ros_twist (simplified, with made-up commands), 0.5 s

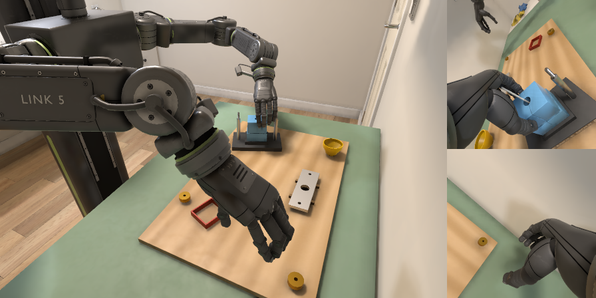R 656 -298 971, -1 1 -100, 100 0 -1, 58, tips 13 4 104, 18 74 105, 4 74 105, -10 75 102, -23 75 92. L 511 161 875, 10 -10 -99, -34 93 -12, 46, tips 12 -10 105, 17 -68 106, 4 -68 106, -10 -61 102, -23 -63 92. Base. Camera 736 -518 1261, -38 73 -57, 90 44 -4

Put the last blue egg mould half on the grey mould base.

right_twist: {linear: {x: 0.000, y: 0.000, z: 0.000}, angular: {x: 0.00, y: 0.00, z: 0.00}}
right_gripper: {position: 0.058}
right_thumb: {thumb_x: 0.000, thumb_y: 0.000, thumb_z: 0.000}
right_index: {index_x: 0.000, index_y: 0.000, index_z: 0.000}
right_middle: {middle_x: 0.000, middle_y: 0.000, middle_z: 0.000}
right_ring: {ring_x: 0.000, ring_y: 0.000, ring_z: 0.000}
right_little: {little_x: 0.000, little_y: 0.000, little_z: 0.000}
left_twist: {linear: {x: 0.000, y: -0.003, z: 0.089}, angular: {x: 0.00, y: 0.00, z: 0.00}}
left_gripper: {position: 0.064}
left_thumb: {thumb_x: -0.001, thumb_y: 0.022, thumb_z: 0.000}
left_index: {index_x: 0.000, index_y: -0.023, index_z: -0.001}
left_middle: {middle_x: 0.000, middle_y: -0.023, middle_z: 0.000}
left_ring: {ring_x: 0.000, ring_y: -0.033, ring_z: 0.000}
left_little: {little_x: 0.000, little_y: -0.032, little_z: -0.003}
cmd_vel: {linear: {x: 0.000, y: 0.000}, angular: {z: 0.000}}
